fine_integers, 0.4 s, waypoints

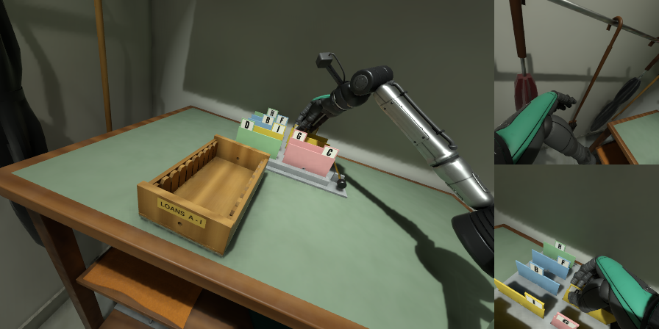R 659 -502 101, 28 22 -93, 76 -65 8, 12, tips 15 33 125, 21 60 125, 4 61 125, -12 61 122, -28 63 109. L 365 320 294, 51 -58 -63, -75 -67 1, 96, tips 15 12 123, 21 -106 124, 4 -106 125, -13 -107 122, -28 -104 102. Base. Head -33 9. Camera 283 -50 258, 68 -54 -50, -49 -84 24
65910,-50160,10109,-27271,-12836,-5407,1234,1466,3325,12472,2101,6027,12544,404,6091,12514,-1249,6112,12186,-2773,6326,10933,36519,31978,29378,23341,-10365,10951,9600,1504,1196,12309,2112,-10563,12425,399,-10617,12530,-1257,-10692,12154,-2813,-10437,10222,0,0,0,-5749,1485

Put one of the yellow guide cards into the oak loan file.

65914,-50179,10132,-27269,-12830,-5406,0,1472,4264,12476,2102,5189,12550,403,5239,12520,-1250,5128,12191,-2779,5424,10935,36524,31975,29374,23341,-10365,10952,9600,1503,1196,12310,2112,-10562,12425,399,-10616,12531,-1257,-10692,12153,-2813,-10436,10223,-28,-5,0,-5727,1485
